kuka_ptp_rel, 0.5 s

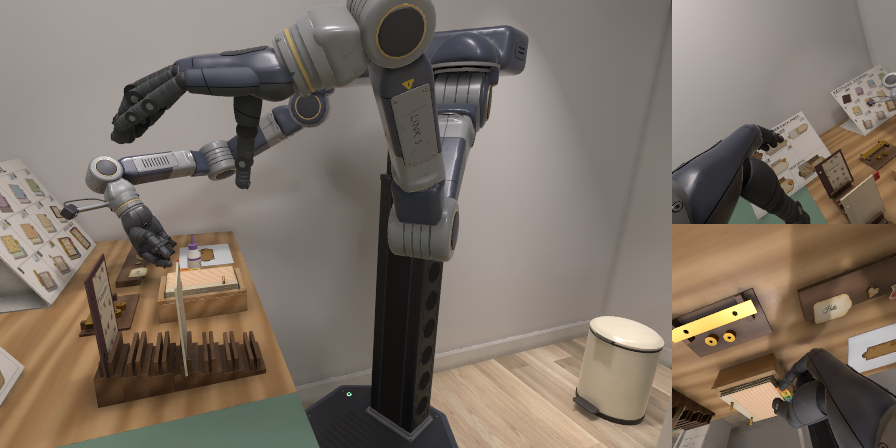R joints 49 62 -74 55 93 -103 93, 483 -230 85, -22 93 -29, -23 -33 -91, 3, tips 15 34 124, 16 61 125, 7 43 71, -10 41 63, -22 39 57. L joints 19 56 -2 83 57 -94 -23, 599 177 338, 20 -45 -87, -73 52 -44, 96, tips 15 12 123, 21 -106 124, 4 -106 125, -13 -107 122, -28 -104 102. Torso joints 594. Base. Camera 781 568 371, -69 -67 -25, -70 71 2

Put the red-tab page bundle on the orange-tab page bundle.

R: PTP_REL {A1 8.17, A2 1.08, A3 0.43, A4 20.58, A5 -3.95, A6 7.13, A7 3.47}
R: GRIP(0.0)
R: SET_thumb({thumb_x 0.9, thumb_y 3.9, thumb_z -0.6})
R: SET_index({index_x 1.1, index_y -3.7, index_z -0.7})
R: SET_middle({middle_x 0.6, middle_y 0.0, middle_z 1.9})
R: SET_ring({ring_x 0.1, ring_y -1.2, ring_z 2.3})
R: SET_little({little_x 0.2, little_y -0.3, little_z 1.6})
L: PTP_REL {A1 0.00, A2 0.16, A3 0.01, A4 -0.05, A5 0.01, A6 -0.06, A7 0.09}
SET_torso({t1 -1.0})
